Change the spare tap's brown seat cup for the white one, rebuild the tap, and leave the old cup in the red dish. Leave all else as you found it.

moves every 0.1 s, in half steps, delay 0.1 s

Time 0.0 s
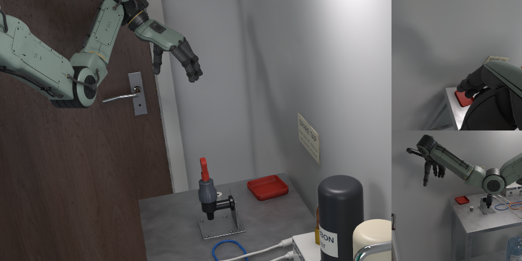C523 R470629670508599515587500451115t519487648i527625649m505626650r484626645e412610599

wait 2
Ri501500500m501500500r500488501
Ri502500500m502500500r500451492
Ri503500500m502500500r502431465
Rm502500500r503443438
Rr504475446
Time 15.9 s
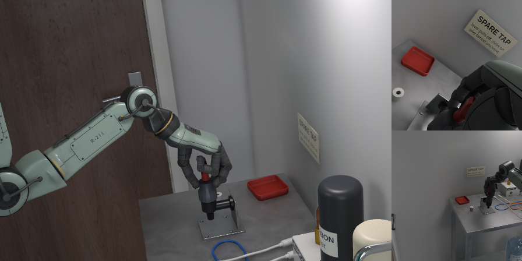C523 R485669576501600500598500520026t520534648i531578650m508579649r487550569e384634524

R501498498502444501500r499502499
R501500498502444501500
R501500498500440500500
R501500498500438500500
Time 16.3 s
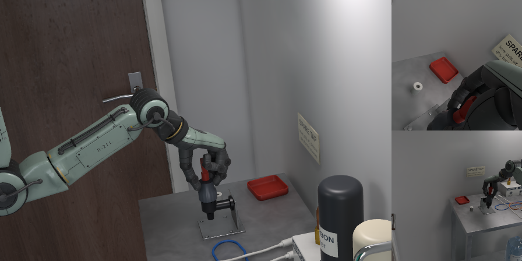C523 R485669576500600500580500559026t520534648i531578650m508579649r486552567e385634525

R501500498500436500500
R501500498500430500500
R503500499499426502500
R503500499499420502500
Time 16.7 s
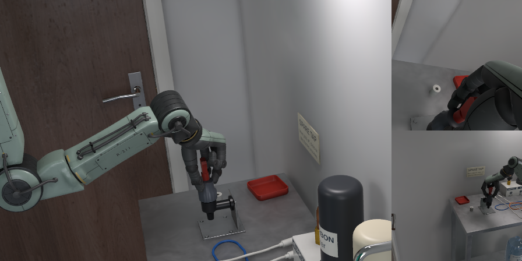C523 R485669576501600501542499591026t520534648i531578650m508579649r486552567e395633528

R503500499499416502500
R503500499499420502500
R502500501498434503500
R502498501498460503500
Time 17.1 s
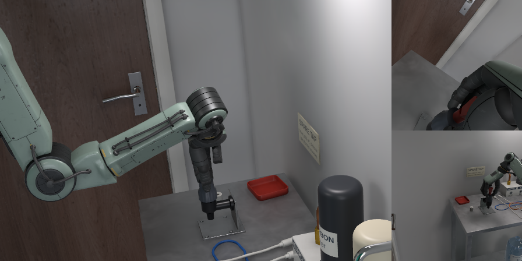C523 R485669576501600501483499599026t520534648i531578650m508579649r486552567e413631531

hold
hold
R500500500500500500500t500514496i499493498m500493498
Rt500506499i500497499m500497499
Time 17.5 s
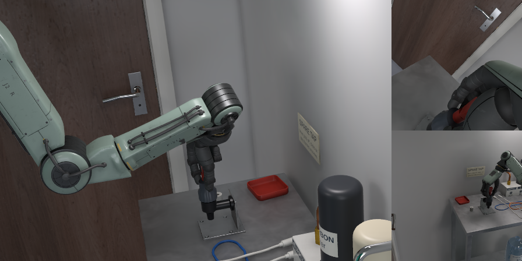C523 R485669576500600500466499594026t520534648i531578650m508579649r486552567e418629532

R502500501500502500500t500499500i500501500m500501500
hold
R500500500i500501500m500501500
R500500500499506502500t500499500i500501500m500501500
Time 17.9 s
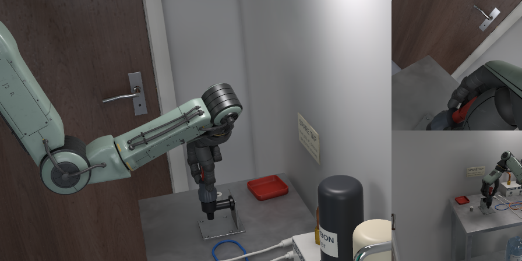C523 R486669576500600501467499594029t521532648i531580650m508580650r486552567e418629532

R500500500499528502500t500498500i500503500m500503500
R500500500500552500500t500496500i500504500m500504500
R498500499501572498500m500503500
R497500498501582498500t499498500i500502500r500498505
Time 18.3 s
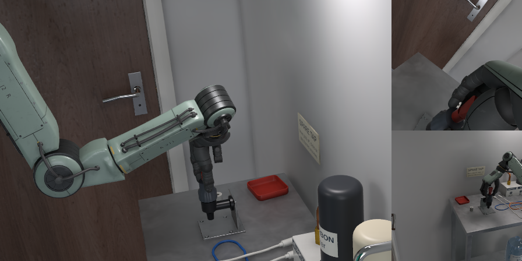C523 R486669576499600500487500599034t521530648i531583650m508583650r486552567e413631531

R496500500500582500500r500499506
R499500502498578499500i500501500m500501500r500499506
R499500502499574497500r501499506
R500500500501568498500r501499505
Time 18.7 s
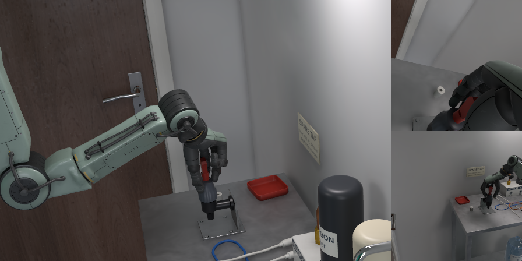C523 R485669576499600500546500589038t520528648i531585650m508585650r486551573e395633528

R500500500501564498500r500498505
R499500502499560497500
R497502501498558499500
R499502502500558500500
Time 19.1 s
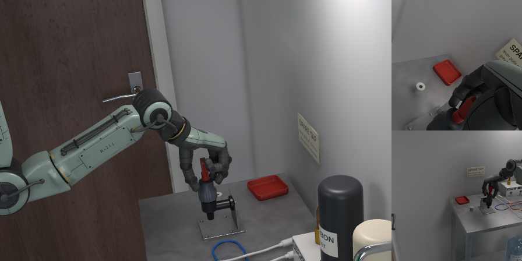C523 R485669576500600501583499556039t520527648i531585650m508585650r486548579e385634525

R502500501500558500500
R502498501498558499500
R499500502498558499500
R499500502500562500500
